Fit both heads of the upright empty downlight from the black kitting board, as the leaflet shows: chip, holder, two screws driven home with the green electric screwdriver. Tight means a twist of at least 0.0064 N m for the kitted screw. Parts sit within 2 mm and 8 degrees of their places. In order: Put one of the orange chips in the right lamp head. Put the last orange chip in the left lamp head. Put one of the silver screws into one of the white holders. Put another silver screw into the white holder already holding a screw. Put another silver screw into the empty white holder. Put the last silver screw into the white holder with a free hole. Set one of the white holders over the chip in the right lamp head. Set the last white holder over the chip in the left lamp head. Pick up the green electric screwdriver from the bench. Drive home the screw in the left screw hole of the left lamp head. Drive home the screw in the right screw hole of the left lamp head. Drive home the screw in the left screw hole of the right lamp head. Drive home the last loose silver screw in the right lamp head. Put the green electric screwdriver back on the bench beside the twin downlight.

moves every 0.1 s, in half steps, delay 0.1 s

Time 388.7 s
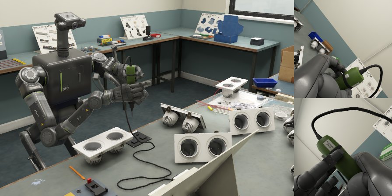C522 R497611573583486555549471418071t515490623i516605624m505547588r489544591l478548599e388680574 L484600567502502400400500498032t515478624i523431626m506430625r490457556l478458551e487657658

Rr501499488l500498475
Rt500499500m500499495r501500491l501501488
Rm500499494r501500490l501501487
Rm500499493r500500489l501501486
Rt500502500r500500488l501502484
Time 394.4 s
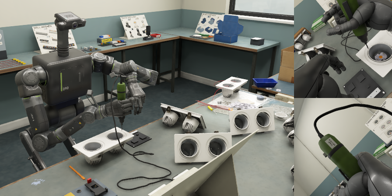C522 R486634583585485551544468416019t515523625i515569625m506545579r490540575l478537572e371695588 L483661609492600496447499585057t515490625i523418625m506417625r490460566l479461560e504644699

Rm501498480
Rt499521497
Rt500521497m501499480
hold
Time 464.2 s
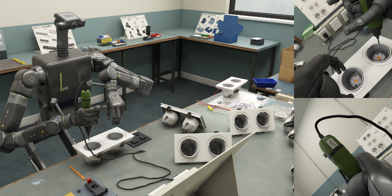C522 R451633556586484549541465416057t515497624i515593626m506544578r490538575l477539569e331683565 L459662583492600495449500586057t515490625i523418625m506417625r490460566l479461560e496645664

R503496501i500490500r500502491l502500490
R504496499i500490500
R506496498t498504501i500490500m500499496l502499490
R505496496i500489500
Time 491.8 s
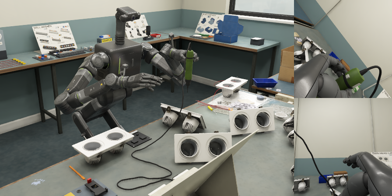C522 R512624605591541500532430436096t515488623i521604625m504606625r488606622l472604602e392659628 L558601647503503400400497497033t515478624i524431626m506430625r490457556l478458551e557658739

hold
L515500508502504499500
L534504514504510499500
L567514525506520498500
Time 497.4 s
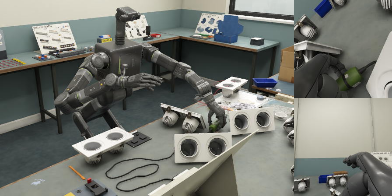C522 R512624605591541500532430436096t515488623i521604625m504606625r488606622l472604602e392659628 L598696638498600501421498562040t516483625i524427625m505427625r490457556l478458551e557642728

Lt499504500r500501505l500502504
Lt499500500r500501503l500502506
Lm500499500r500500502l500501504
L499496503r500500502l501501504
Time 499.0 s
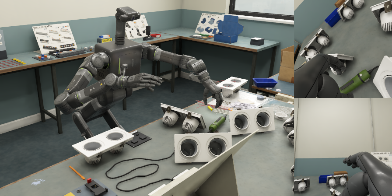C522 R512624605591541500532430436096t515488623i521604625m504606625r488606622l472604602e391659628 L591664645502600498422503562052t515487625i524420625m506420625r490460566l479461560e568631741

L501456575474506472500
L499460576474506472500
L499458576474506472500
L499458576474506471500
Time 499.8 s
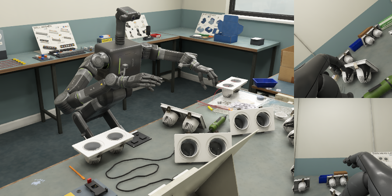C522 R512624605591541500532430436096t515488623i521604625m504606625r488606622l472604602e391659628 L593647673537585462437552558052t515487625i524420625m506420625r490460566l479461560e576636782

L501462575474506471500
L500462573474506472500
L500466567477506474500
L500474552481504481500
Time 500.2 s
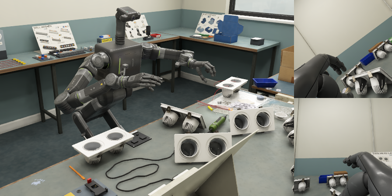C522 R512624605591541500532430436096t515488623i521604625m504606625r488606622l472604602e392659628 L594639687550568447452573549052t515487625i524420625m506420625r490460566l479461560e572636802

L500482534488504487500
L500490515494502494500
hold
hold
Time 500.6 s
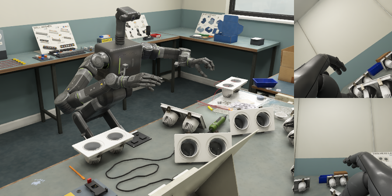C522 R512624605591541500532430436096t515488623i521604625m504606625r488606622l472604602e392659628 L594634694555557439461582542052t515487625i524420625m506420625r490460566l479461560e568636812

hold
hold
hold
hold
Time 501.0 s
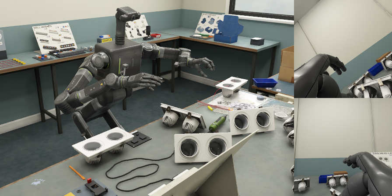C522 R512624605591541500532430436096t515488623i521604625m504606625r488606622l472604602e392659628 L594635694555557439461582542052t515487625i524420625m506420625r490460566l479461560e568636812

hold
hold
hold
hold
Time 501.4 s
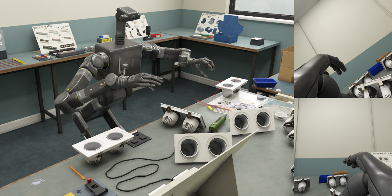C522 R512624605591541500532430436096t515488623i521604625m504606625r488606622l472604602e392659628 L594635694555557439461582542052t515487625i524420625m506420625r490460566l479461560e568636812

done
